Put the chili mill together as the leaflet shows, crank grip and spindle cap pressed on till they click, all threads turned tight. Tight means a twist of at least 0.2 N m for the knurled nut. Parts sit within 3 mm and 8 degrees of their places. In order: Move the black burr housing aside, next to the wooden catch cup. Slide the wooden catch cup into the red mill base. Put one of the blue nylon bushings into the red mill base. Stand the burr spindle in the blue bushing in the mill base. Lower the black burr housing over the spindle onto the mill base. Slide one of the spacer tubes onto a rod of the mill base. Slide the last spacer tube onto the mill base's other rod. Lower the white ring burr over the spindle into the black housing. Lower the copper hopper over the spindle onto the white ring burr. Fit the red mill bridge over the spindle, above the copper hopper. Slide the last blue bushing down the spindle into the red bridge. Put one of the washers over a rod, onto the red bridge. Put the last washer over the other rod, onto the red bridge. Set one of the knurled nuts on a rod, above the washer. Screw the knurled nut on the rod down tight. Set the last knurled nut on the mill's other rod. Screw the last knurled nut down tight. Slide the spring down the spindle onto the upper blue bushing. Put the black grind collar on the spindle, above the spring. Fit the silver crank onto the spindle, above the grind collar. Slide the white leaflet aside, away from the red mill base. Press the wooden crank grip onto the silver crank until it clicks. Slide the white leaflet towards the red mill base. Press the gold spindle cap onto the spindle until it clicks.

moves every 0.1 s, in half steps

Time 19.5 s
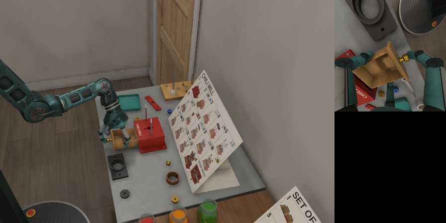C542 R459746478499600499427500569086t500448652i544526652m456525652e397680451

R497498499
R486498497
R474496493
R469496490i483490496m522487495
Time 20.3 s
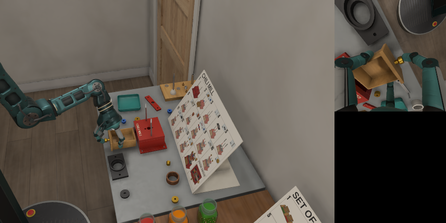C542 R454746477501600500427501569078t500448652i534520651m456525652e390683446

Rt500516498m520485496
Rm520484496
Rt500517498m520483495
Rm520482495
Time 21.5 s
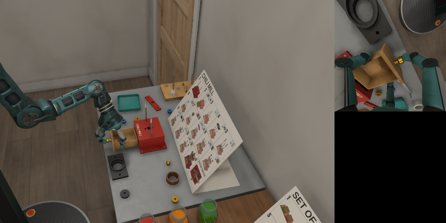C542 R456747477504600501427502568078t500448652i535520651m457525652e390683446

R514500503t499516498m517479495
Rt499517498i497498500m516479495
Rt499517498m516479495
R500498500t499516498m516479495
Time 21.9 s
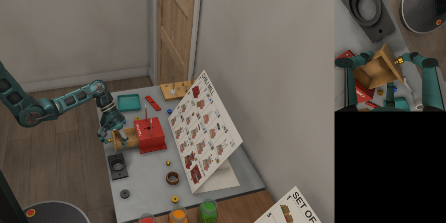C542 R457747477504600501427502568078t500448652i535520652m457525652e391682447

Rt499516498m516479495
R503500501t499517498m516479495
R513500506t499517498m516479495
R526500507t499517498m516479495
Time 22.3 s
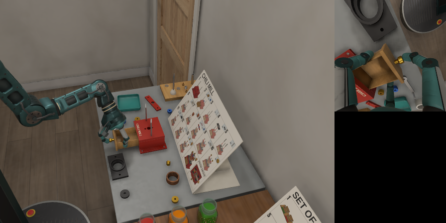C542 R459746478504600501427502568078t500448652i535520652m457525652e392682448

R531500510t499516498m516479495
R529500510501500502500t499516498m516479495
R519500506t499517498m516479495
Rt499517498m516479495
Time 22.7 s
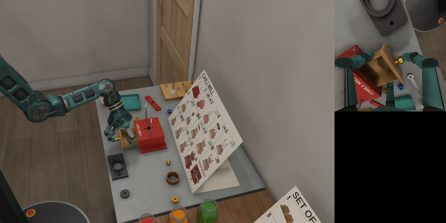C542 R464747480503600501427501568078t500448652i535520652m457525652e398680451

Rt499517498m516479495
Rt499516498m516479495
Rt499512498i497498499m515488497
Rt500504500i499499500m504494500
Rt500499500i501500500m499500500
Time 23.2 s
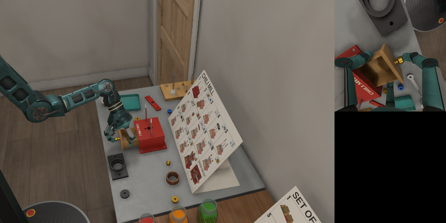C542 R464747480503600501427501568079t500447652i535520652m456525652e398680451

Rt500499500i501501500
Rt500499500i502501500m499501500
Rt500498500i503502500m499501500
Rt500495500i507504500m496503500
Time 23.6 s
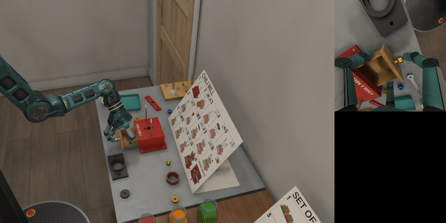C542 R464747480503600501427501568084t500445652i537521652m454527652e398680451

Rt500492500i513508500m493504500
Rt500496500m495503500
Rt500501500m499501500
R500498500501500497500
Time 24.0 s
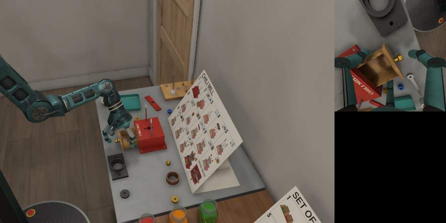C542 R464747480503600501427501568101t500440652i549528652m448530652e398680451

R496492500504500483500
R491486499509500467500
R486482497512500457500
R483478496514500452500
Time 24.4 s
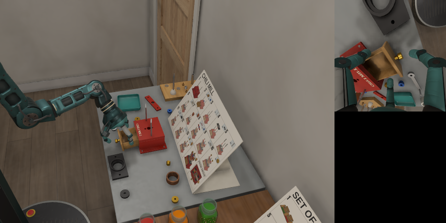C542 R463744480523597507428512569100t500441652i550529652m449529652e387683445

R483480494514500452500
R485484495513500455500
R493488498510500464500
R503492503508500476500
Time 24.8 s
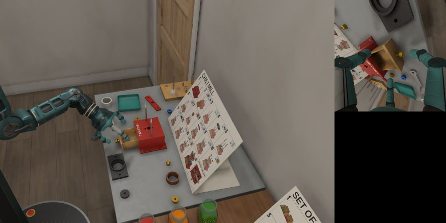C542 R461739479553584515435528571100t500441652i550529652m449529652e375685434

R522496507504500488500
R538500509
R545500513
R546498515i500500501
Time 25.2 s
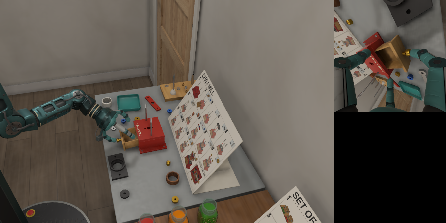C542 R468739481557580517437530571101t500441652i551529652m449529652e379685437

R545498513
R545498513
R538500511
R531500510
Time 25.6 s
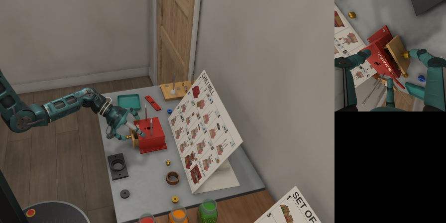C542 R477739484557580517437530571101t500442652i551530653m449529652e385684443

R524500506
R518498504
R510498503
hold
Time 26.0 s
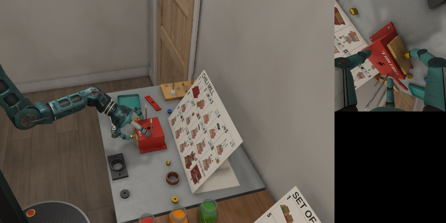C542 R481739485557581517437530571102t500442652i553530652m449529652e388683445

R503500501501500497500i497499500
hold
Ri496498500
R498498501t500502500i499499500m502499500
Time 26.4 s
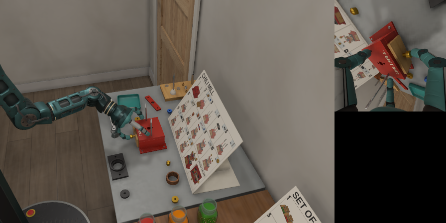C542 R481738485558580517437530571102t500442652i553531652m449529652e388683445

R488490496t500508500m507496500
R476480494t500511500m510494500
R474470493i500500501m510494500
R480462492t500509500m510494500
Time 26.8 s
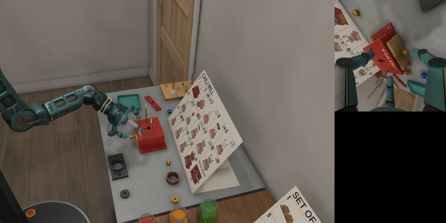C542 R477734484558580517437530571088t500452652i552530652m458524652e385684442

R490460495t500511500m510494500
R497462499t500511500i501500500m510494500
R500478500t500512500m510494500
Rt500512500m511494500
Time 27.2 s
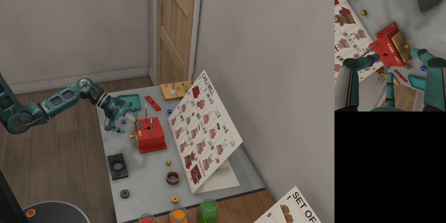C542 R476727483558580517437530571071t500465652i553531653m470517653e383684441

Rt500501500i498499500m502499500
Rt500505498i488493499m508495497
Rt500505500i497498500m504498500
Rt500504501i495497500
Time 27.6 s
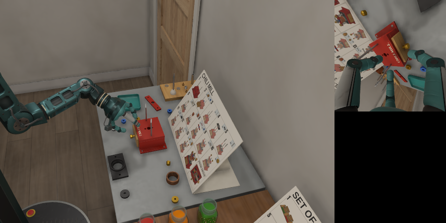C542 R476727483558580517437530571054t500473652i546527653m478513651e383684441

Rt500503501i494497500 B501500505
Rt500501500i490494500 B502500514
Ri490494500 B503500526
R501500502i489494500 B503500536
